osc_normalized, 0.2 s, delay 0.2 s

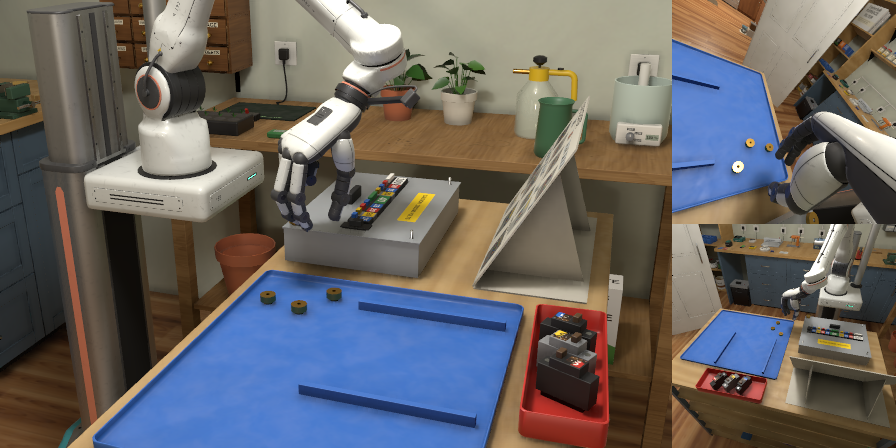R 492 -255 138, -2 1 -100, -62 -78 0, 40, tips 21 35 177, 34 97 178, 9 97 178, -14 57 94, -30 55 84. Base. Camera 950 -1406 599, -32 87 -36, 94 34 -2

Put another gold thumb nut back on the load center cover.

[0.101, -0.110, -0.033, 0.005, 0.000, 0.525, 0.42, 0.000, 0.000, 0.000, 0.000, 0.000, 0.000, 0.000, 0.000, 0.000, 0.000, 0.000, 0.000, 0.000, 0.000, 0.000, 0.000, 0.000, 0.000]
